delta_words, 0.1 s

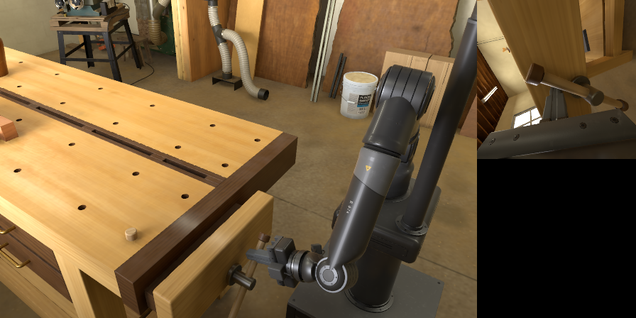R 35 703 644, -77 34 54, 28 94 -19, 0. Camera 1585, 0 55 84, 100 0 0

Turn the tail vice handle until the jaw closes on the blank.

R right 5 down 3 away 7 tipaway 0
